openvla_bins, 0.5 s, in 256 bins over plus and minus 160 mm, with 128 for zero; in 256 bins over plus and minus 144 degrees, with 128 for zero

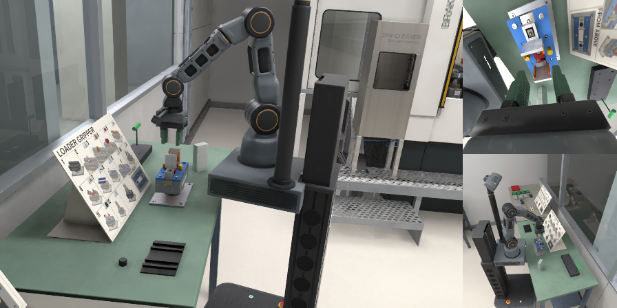R -203 -47 1390, -7 93 35, -98 -13 15, 40. Base. Camera 1516, 6 -94 -34

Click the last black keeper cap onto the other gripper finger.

114 162 30 127 136 131 108 128 128 128
